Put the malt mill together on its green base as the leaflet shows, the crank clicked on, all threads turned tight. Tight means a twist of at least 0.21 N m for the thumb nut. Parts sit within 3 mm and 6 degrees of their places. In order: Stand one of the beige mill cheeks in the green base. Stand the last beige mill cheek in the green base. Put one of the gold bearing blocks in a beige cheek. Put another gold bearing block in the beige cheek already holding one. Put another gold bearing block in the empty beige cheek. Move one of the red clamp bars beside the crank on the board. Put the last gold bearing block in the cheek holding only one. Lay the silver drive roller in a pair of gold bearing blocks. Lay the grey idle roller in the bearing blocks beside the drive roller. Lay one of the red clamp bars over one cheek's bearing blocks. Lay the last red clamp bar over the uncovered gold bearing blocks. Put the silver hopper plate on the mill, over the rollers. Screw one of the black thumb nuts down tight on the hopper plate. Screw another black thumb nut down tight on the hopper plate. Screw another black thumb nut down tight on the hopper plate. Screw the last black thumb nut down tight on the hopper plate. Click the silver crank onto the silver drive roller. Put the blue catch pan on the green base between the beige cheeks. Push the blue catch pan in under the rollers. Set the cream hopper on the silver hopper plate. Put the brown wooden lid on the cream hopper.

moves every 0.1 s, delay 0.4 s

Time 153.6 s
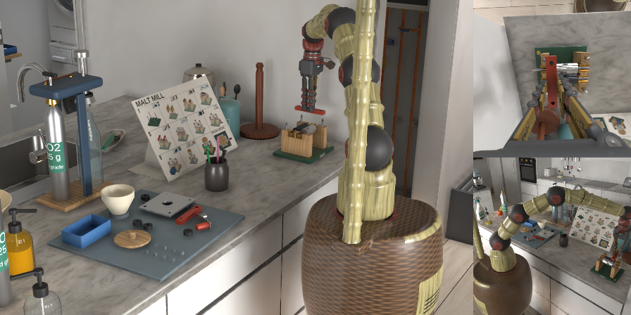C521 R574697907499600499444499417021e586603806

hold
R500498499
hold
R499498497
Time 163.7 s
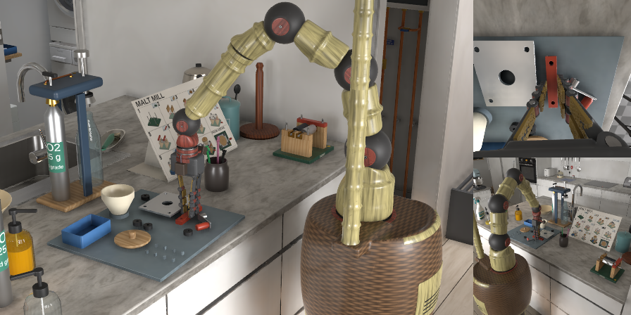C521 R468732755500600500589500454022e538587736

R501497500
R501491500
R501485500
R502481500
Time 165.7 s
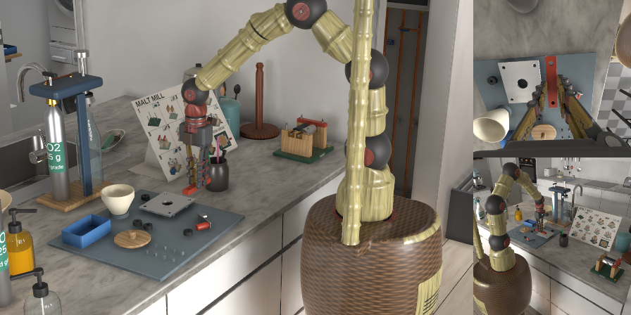C521 R475709765499600500584501446021e553578736

R534467547501518499500
R537481552500521499500
R539494555500523499500
R540501556501524499500
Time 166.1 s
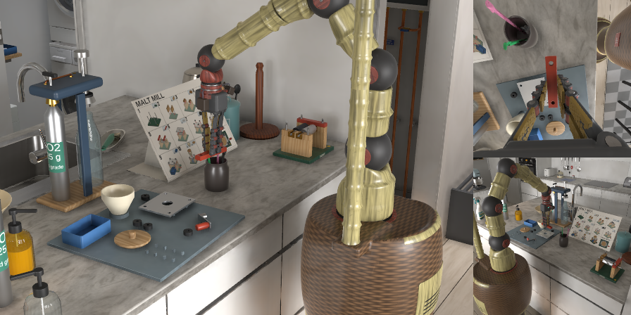C521 R486689781498600499574501433021e567571736

R540503556501525499500
R541503555501525499500
R541505555501525499500
R541506556501525499500
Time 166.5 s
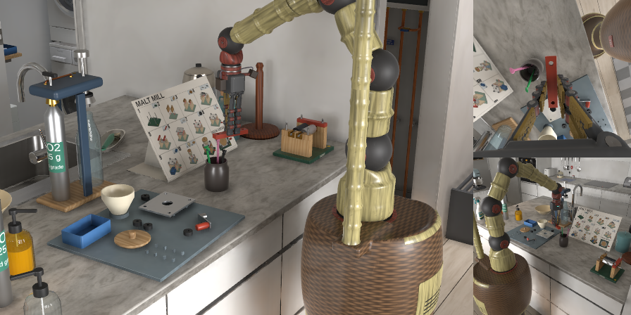C521 R499682800499600499554500416021e573569740

R540508556501525499500
R540509555501525499500
R540510554501524499500
R540510554501523499500
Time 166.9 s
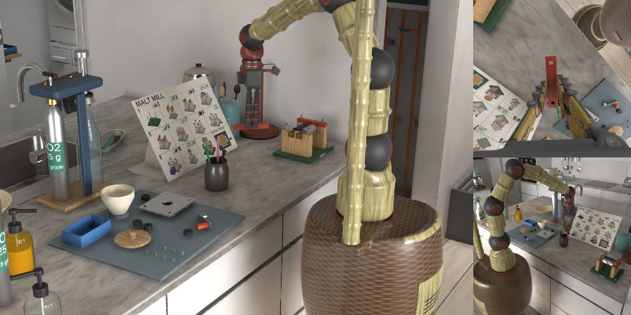C521 R518685827499600499515499401021e574571749

R539510554501521499500
R538510553501519499500
R537510551501518499500
R533509545502515499500
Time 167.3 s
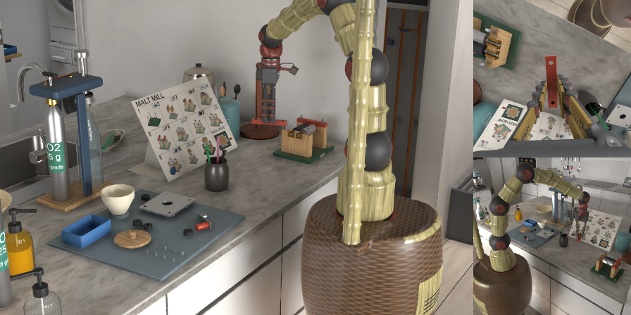C521 R534689850499600499480499402021e575575762

R529508539502511499500
R523507531501508500500
R518508524501506500500
R512509515501504499500
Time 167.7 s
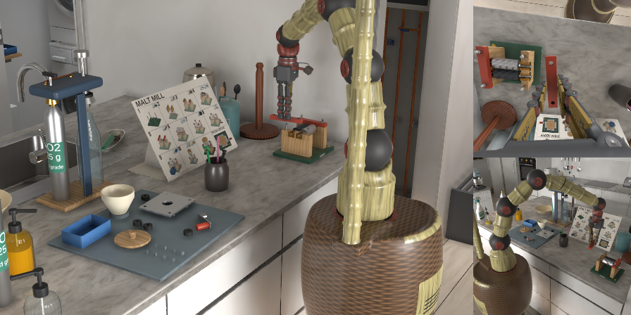C521 R550694873500600499454499411021e578583779

R507508508
R503504502501501500500
hold
hold
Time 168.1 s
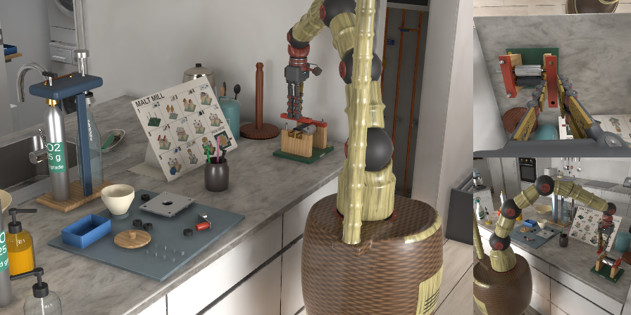C521 R559698886500600500444499417021e581590789

hold
hold
hold
R499498498
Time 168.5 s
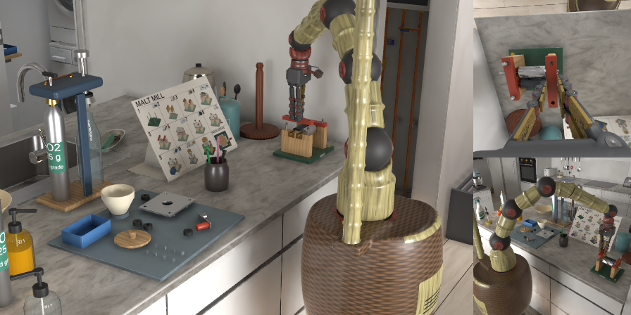C521 R560700887500600500443500418021e581591791

R499497497
hold
hold
hold
R500499498
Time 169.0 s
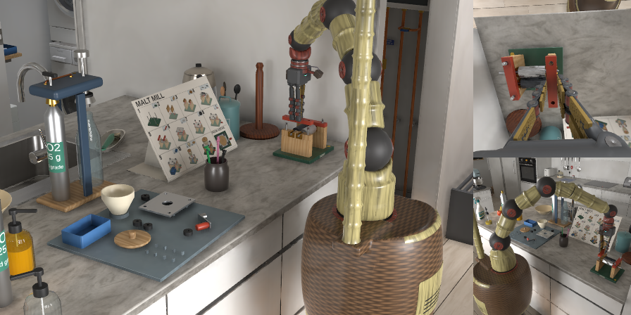C521 R560700887500600500443500418021e581591791

R500500498
R500502498
R500503499
R500504499
R500503499
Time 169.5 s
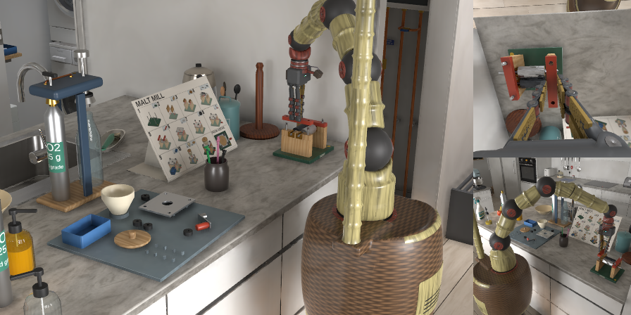C521 R560700887500600500443500418021e581591791

R501503498
R501503498
R500503498
R500503498
